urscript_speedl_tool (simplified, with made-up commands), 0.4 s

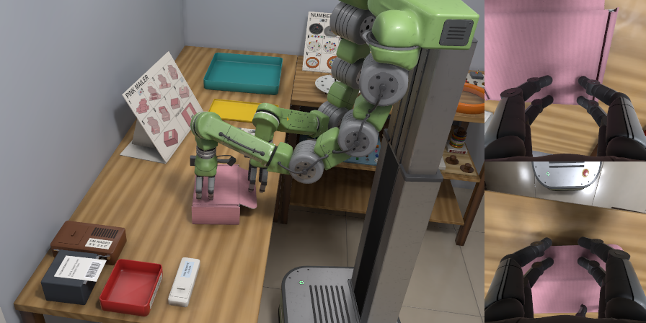R 76 996 1323, -9 100 0, 1 0 -100, 40, tips 18 -28 147, 18 28 146, -18 28 147, -18 -28 147. L -87 978 1256, -3 100 8, 0 8 -100, 39, tips 19 27 147, 18 -28 146, -18 -28 147, -18 28 146. Base. Camera 1070, 2 57 82, 100 -3 0

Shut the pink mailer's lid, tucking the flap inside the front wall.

right: speedl(in_tool([-0.001, -0.001, 0.008, 0.00, 0.00, -0.01]), a=5)
right: rq_move(175)
right: set_thumb([0.000, 0.000, 0.000])
right: set_index([0.000, 0.000, 0.000])
right: set_middle([0.000, 0.000, 0.000])
right: set_ring([0.000, 0.000, 0.000])
left: speedl(in_tool([-0.124, -0.014, -0.039, 0.20, 0.01, -0.04]), a=5)
left: rq_move(170)
left: set_thumb([-0.002, -0.004, -0.002])
left: set_index([0.000, 0.000, 0.000])
left: set_middle([0.000, 0.000, 0.000])
left: set_ring([0.000, 0.000, 0.000])
set_base([0.000, 0.000, 0.000])
